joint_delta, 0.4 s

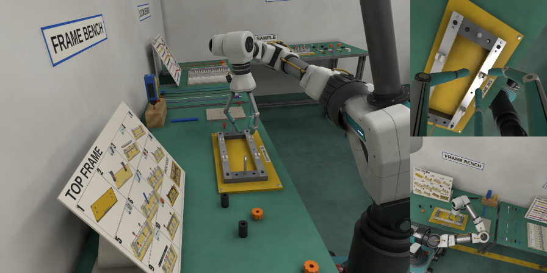R joints 128 70 -86 124 -68 106 53, 407 -248 69, -7 2 -100, -99 -8 7, 42, tips 0 -27 200, 24 14 200, -24 14 200. Torso joints 128. Base. Camera 447 649 510, 11 -88 -46, -99 -8 -7

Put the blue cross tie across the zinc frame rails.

R557482487397471534586501t500500500i500500500m500500500 T498 B500500500
